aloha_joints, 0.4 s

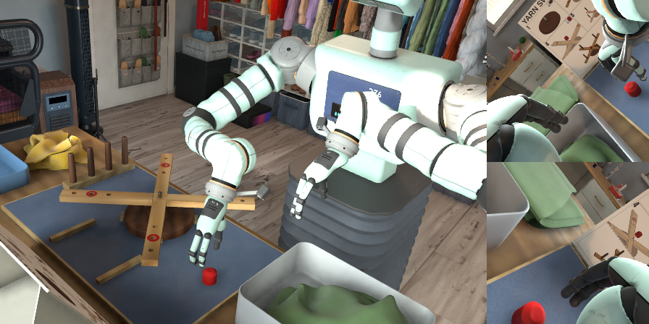R joints 56 32 -49 101 58 -96 80, 535 -54 77, -1 -1 -100, 97 24 -1, 50, tips 13 8 105, 18 70 106, 3 71 105. L joints 83 50 -65 138 99 -127 145, 394 77 204, 0 0 -100, -100 1 0, 81, tips 13 10 103, 18 -89 104, 3 -90 105. Torso joints 237. Base. Camera 1075 446 678, -69 -56 -46, -66 74 9
[1.457, 0.869, -1.135, 2.409, 1.724, -2.215, 2.524, 1.00, 0.013, 0.010, 0.103, 0.018, -0.089, 0.104, 0.003, -0.090, 0.105, 0.975, 0.555, -0.860, 1.760, 1.019, -1.677, 1.394, 0.62, 0.013, 0.008, 0.105, 0.018, 0.070, 0.106, 0.003, 0.071, 0.105, 0.237, 0.000, 0.000, 0.000]

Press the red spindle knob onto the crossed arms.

[1.457, 0.869, -1.135, 2.409, 1.724, -2.214, 2.524, 1.00, 0.013, 0.010, 0.103, 0.018, -0.089, 0.104, 0.003, -0.090, 0.105, 0.977, 0.511, -0.881, 1.703, 0.970, -1.626, 1.371, 0.62, 0.013, 0.008, 0.105, 0.018, 0.070, 0.106, 0.004, 0.070, 0.105, 0.237, 0.000, 0.000, 0.000]
